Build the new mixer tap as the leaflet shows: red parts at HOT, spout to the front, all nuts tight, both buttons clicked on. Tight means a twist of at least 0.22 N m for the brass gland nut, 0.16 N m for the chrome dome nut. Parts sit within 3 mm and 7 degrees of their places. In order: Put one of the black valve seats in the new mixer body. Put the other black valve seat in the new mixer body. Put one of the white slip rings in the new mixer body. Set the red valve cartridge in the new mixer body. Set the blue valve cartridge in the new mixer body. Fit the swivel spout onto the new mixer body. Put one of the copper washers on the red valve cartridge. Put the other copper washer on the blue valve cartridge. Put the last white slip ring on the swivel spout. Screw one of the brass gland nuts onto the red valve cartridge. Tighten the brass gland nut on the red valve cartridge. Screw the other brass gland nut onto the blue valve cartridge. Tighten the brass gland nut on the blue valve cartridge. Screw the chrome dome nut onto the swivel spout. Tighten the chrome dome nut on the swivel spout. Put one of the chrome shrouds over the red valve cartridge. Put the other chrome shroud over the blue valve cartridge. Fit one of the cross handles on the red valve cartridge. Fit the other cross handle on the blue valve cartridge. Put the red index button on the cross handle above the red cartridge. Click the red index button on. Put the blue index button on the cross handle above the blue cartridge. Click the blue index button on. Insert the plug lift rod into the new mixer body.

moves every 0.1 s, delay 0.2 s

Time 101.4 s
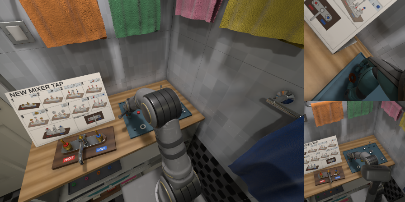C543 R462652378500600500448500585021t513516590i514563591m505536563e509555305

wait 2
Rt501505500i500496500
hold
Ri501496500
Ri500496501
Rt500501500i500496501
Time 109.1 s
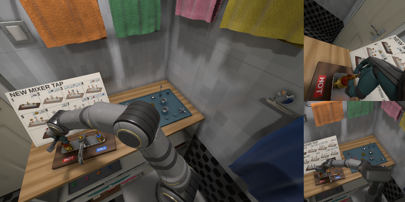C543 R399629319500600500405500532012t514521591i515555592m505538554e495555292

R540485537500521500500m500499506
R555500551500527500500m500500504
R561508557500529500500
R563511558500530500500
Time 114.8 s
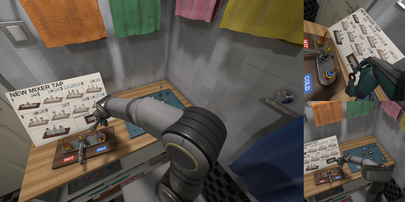C543 R439619335500600501420500560010t515523591i515554592m505537554e521546278

R488507496
R495507503
hold
hold
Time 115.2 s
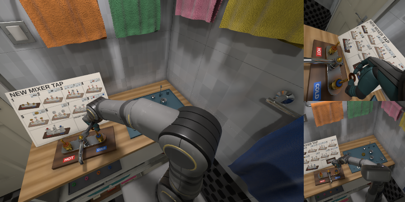C543 R434620331500600500415500552010t515523591i515554592m505537554e519546279

Rt500503499i501495497
hold
hold
hold
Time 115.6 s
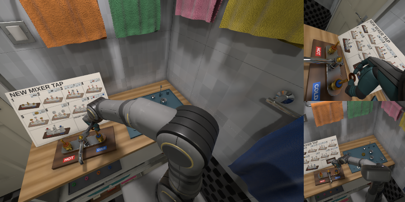C543 R434621332500600500415500552010t515523591i515554592m505537554e519546279

hold
hold
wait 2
R500506501
R501512501
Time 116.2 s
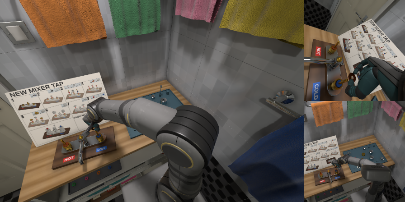C543 R434621332500600500415500552010t515522591i515553592m505537554e519546279

R501515501
R501513501
R500509501
R500506500
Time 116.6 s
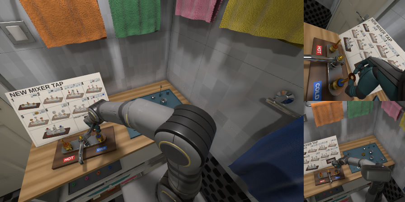C543 R434624332500600500415500552010t515522591i515553592m505537554e518546280

R500504500
R501503500
R501503501
R501504501
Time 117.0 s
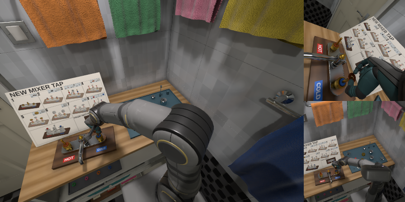C543 R434626331500600500415500552010t515522591i515553592m505537554e517546281

R500506501
R500508501
R500508500
R501508500
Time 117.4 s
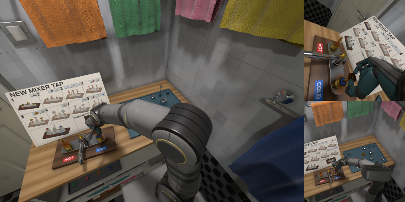C543 R434628332500600500415500552010t515522591i515553591m505537554e517546281

hold
hold
R500501501
hold
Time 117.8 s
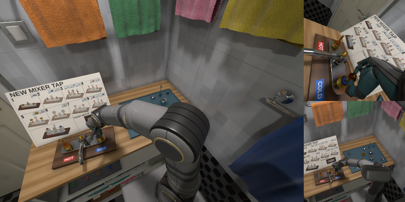C543 R434630332500600500415500552010t515522591i515553591m505537554e516547282

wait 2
Rt500502499i500498499
R501498501t500500499i500499500
R501496500t500499500i500501500
R501493501t500498500i500502500
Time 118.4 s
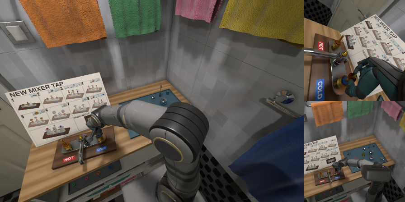C543 R434630332500600500415500552010t515522591i515554591m505537554e515547282

R503482501500499500500t500497500i500503500
R510472504500498500500t499493500i499508500m500499504
R531479511500495500500t498490500i498512500m500500505
R555495519500493500500t498493500m500500505
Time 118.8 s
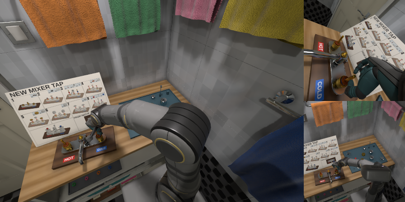C543 R434628332500600500415500552013t514521591i515555591m505537554e516546281

R572513525500492500500m500500505
R580522528500491500500
R581526528500491500500
R580528528500490500500m500500501
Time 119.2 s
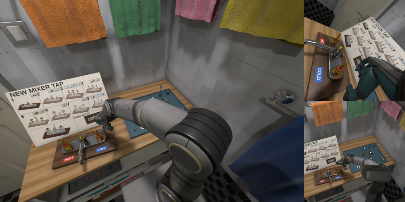C543 R448624336500600500412500547027t513512591i513567591m505537560e524546277

R576528527500490500500t501500500
R571528527500491500500
R558529526500493499500
R543528524501494499500
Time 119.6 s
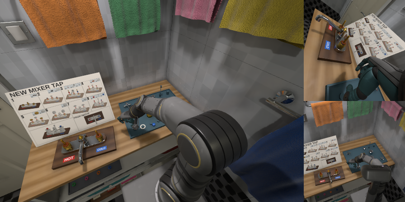C543 R476634346499600499407500536028t513512591i513567591m505537562e526546279

R524525519
R509519514
R501512508
hold
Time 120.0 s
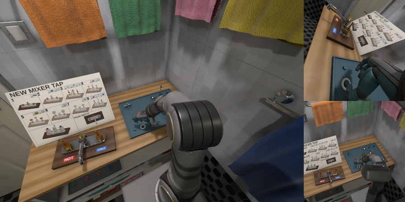C543 R489642353500600500405500531028t513512591i513567591m505537562e521547287

hold
hold
hold
R499510501
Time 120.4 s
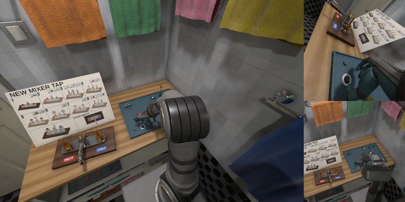C543 R489645355500600500405500530028t513512591i513567591m505537562e519548290

R498518502
R498523502
R498519501
R499512500
hold
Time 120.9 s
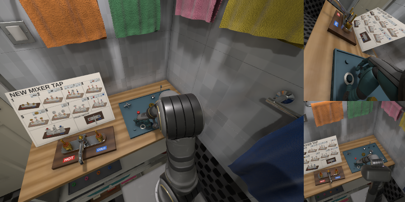C543 R488649355500600500405500530028t513512591i513567591m505537562e517549293

hold
hold
Rt500503499i500497500
R501500500t500505499i500495500
R501500499t500505500
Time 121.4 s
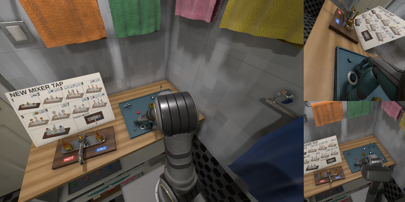C543 R488652355500600500405500530028t513512591i513567591m505537562e516550295

Ri500495500
Ri500495500
Ri501495500
Rt500496500i501495501
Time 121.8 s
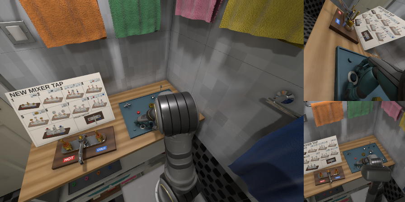C543 R488652355500600500405500530020t513517591i514561591m505537562e516549295

Rt500499500i500500501
Rt501503499i500499499m500500499
Ri500499499m500500497
Ri500498499
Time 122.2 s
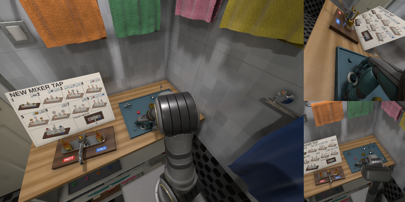C543 R488652355500600500405500530019t513515591i514558592m505537562e516549295

R500498500m500500497
R500496501m500500498
R501487501t499501499
R501473501500499500500m500500499
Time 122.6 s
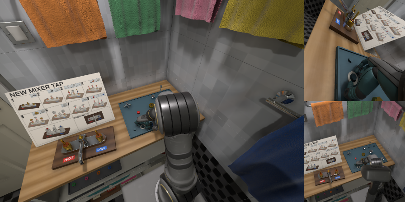C543 R488652355500600500405500530017t514518591i514559591m505537559e516549295

R493458497
R479447490499498500500
R461448482499498500500
R445457475499497500500
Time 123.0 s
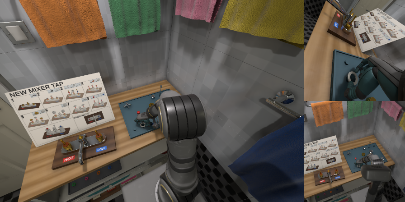C543 R488643354500600500404500530017t514518590i514559591m505537558e521547287

R434468470
R428476467500498501500t500502500i501496499m500500499
R426480465500498501500
R425482465500498501500t500503499i501495498m500500498
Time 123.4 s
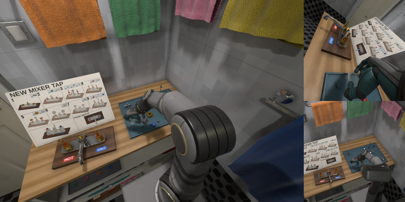C543 R471630347501600500404501527017t514518590i514559591m505537557e525546279

R425482465500498501500
R425482465500498501500m500501498
R427483466499497501500
R430485469
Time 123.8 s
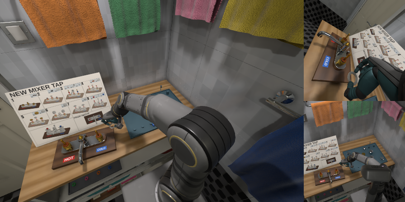C543 R450624337501600500403501525017t514518591i514558592m505537556e523546279

R437491475499498501500
R446498483
R460505492500499501500
R475509500
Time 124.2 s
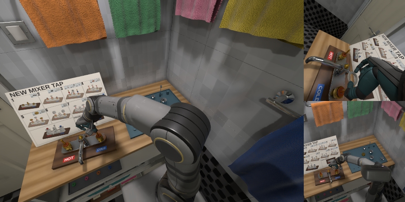C543 R425619325501600500402501522017t514518591i514559592m505538554e512547283

R487509505
R495506505
R499503503
hold
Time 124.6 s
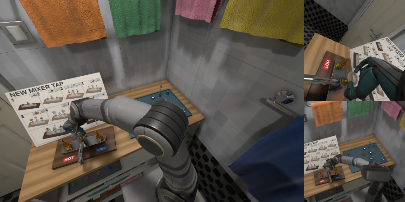C543 R416622324500600500402500522017t514518591i514559592m505538554e507549285

hold
hold
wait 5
R501506500506500499500
R500513499510500497500
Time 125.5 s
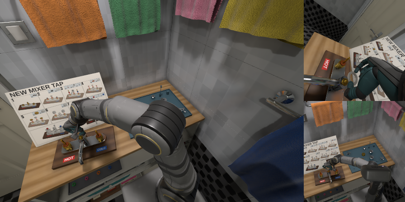C543 R416623325500600500402500522017t514518591i514559592m505538554e507549286

R500520499511500497500
R500522499508500498500
R501520501
R501514501
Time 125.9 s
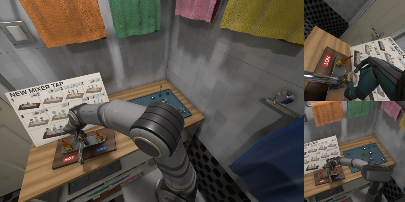C543 R416628325503599510402500522017t514518591i514559592m505538554e505549285

hold
hold
hold
R501500502
